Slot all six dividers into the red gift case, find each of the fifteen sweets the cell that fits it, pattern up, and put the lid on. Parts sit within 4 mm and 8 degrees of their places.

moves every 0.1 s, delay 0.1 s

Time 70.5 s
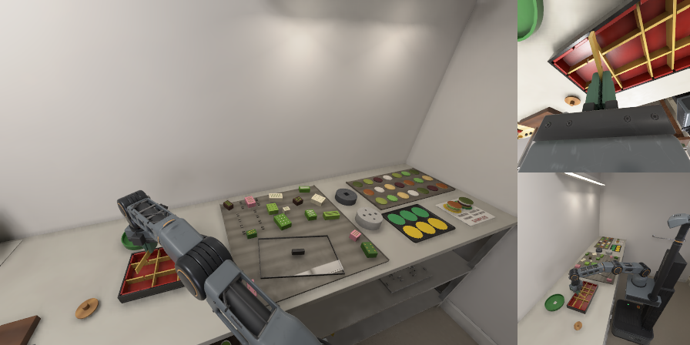C531 R403649366501600496600499499002e468600315 E482531

R490522492500487501500
R495521496
R497515497
R498509499
R500504500
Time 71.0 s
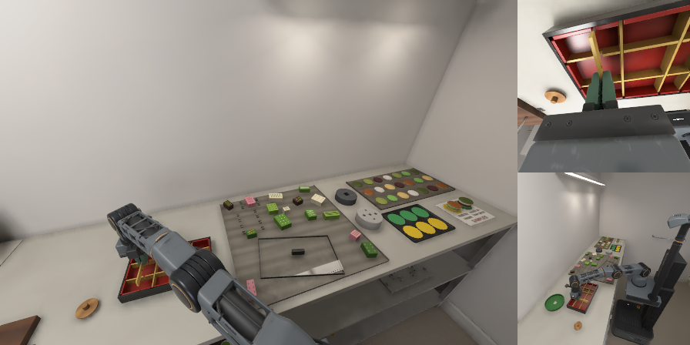C531 R397658362501600496597500525002e465607313 E482531

hold
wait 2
R500500500
hold
hold
R501502499
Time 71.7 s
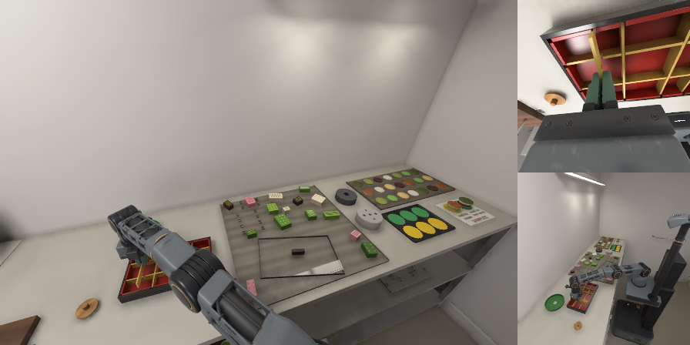C531 R397659361501600496597500524002e465606313 E482531

R501505499
R501506499
R500506500
R500504500
R500503501
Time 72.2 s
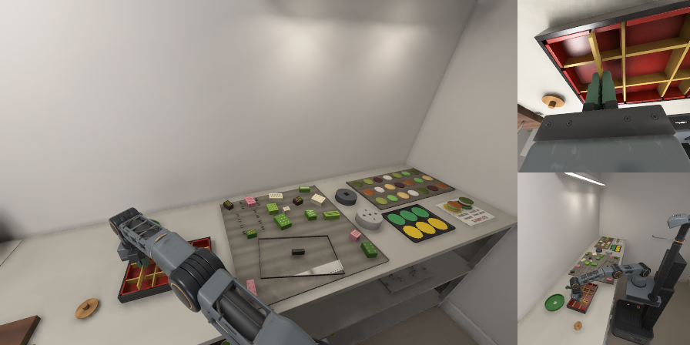C531 R398662361501600496597500524002e465605313 E482531

R500502501
R500502501502500501500
R500503500503500501500
R500502499503500501500
R500504500
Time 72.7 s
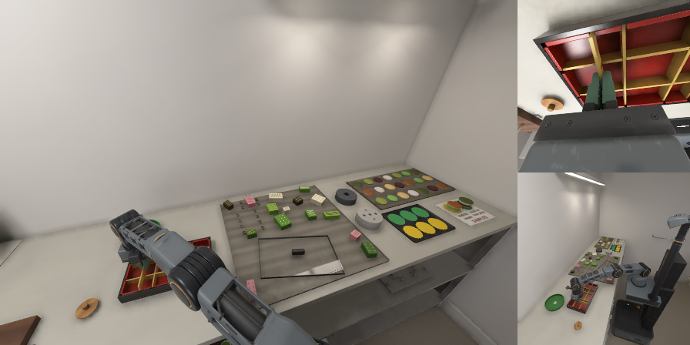C531 R398663361500600498597500525002e465603313 E482531

R500505500501500500500
R500507500
R500508499
R500508500
R500508500
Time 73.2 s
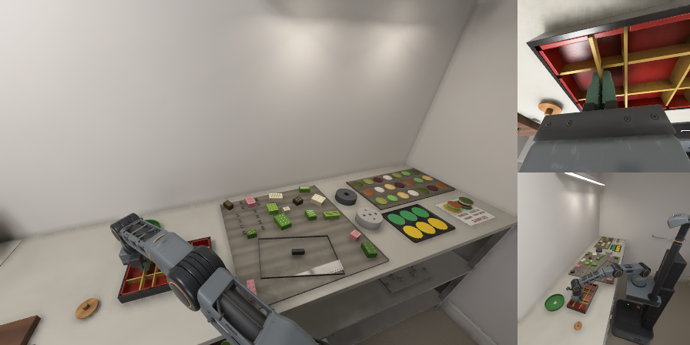C531 R398666361500600500597500525002e465602312 E482531

R500508500
R500506500
R500503500
hold
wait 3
R500501500500500500510
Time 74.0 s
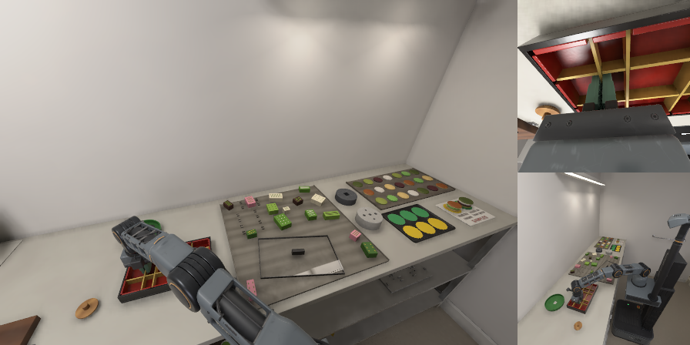C531 R398669361500600500597500525002e465604312 E482531

hold
hold
hold
hold
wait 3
R500491500
